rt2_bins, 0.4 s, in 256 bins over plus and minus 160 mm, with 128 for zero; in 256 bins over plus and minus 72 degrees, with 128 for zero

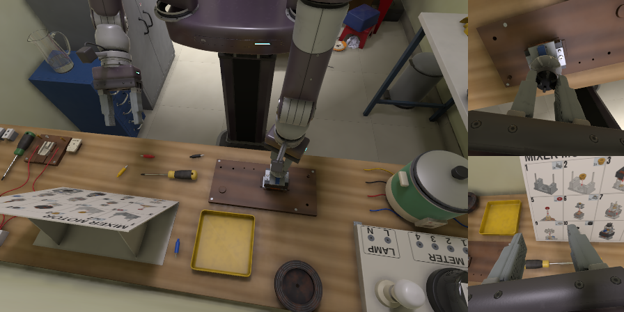R 423 -244 301, 76 14 -64, 18 -98 0, 58. L 418 154 163, 0 0 -100, -42 -91 -1, 28. Base. Camera 739 89 738, -49 -10 -87, -14 99 -4

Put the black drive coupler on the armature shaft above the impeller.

0 128 128 128 128 128 128 97 129 128 126 128 128 125 255 128 128 128
